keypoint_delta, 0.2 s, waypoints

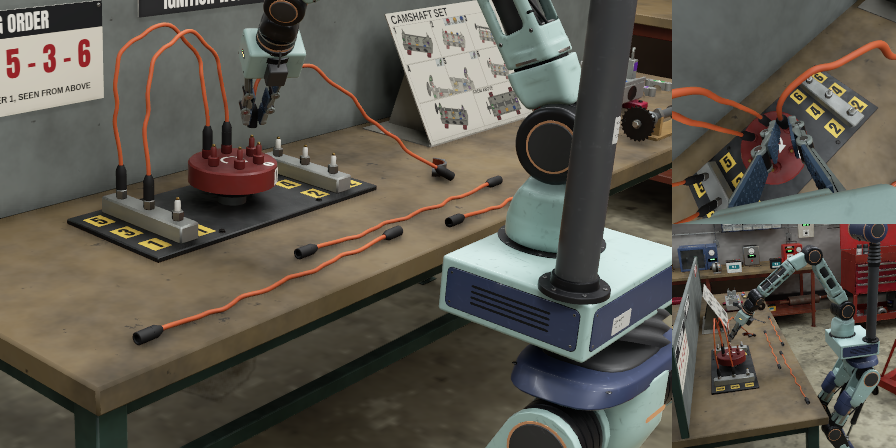R -115 492 1870, -20 81 56, 94 0 33, 17. Base. Camera 659, 2 35 94, 100 -5 0

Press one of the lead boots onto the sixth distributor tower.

R500509500516500505484500494 B500500500
